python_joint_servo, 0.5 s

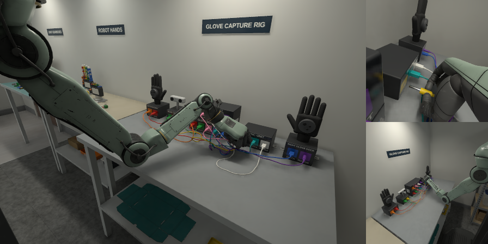R joints 20 28 89 -37 -86 74, 679 -339 30, 33 -14 -93, -9 -99 11, 0, tips 22 41 129, 25 66 131, 8 55 75, -14 52 67. Torso joints 507. Base. Camera -71 -559 467, 74 53 -40, 59 -81 1
arm.servo_j([0.343, 0.497, 1.548, -0.639, -1.496, 1.285])
arm.gripper.move(0.000)
arm.move_thumb(0.022, 0.041, 0.129)
arm.move_index(0.025, 0.066, 0.131)
arm.move_middle(0.008, 0.055, 0.075)
arm.move_ring(-0.014, 0.052, 0.067)
torso.move(0.507)
base.move(0.000, 0.000, 0.000)

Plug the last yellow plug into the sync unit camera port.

arm.servo_j([0.324, 0.513, 1.491, -0.693, -1.447, 1.319])
arm.move_thumb(0.024, 0.052, 0.124)
arm.move_index(0.027, 0.055, 0.125)
arm.move_middle(0.008, 0.055, 0.076)
